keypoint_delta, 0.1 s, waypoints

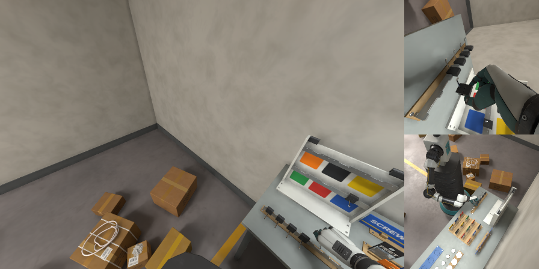R 485 653 186, 50 73 47, -68 0 73, 15, tips 15 26 124, 15 66 125, 7 44 64, -10 41 57, -22 41 52. Base. Camera 751, 0 60 80, 100 0 0

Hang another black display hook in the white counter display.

R535472562491500510510500490t501507499i501494498m500500500r500500500l500500500 B500500500
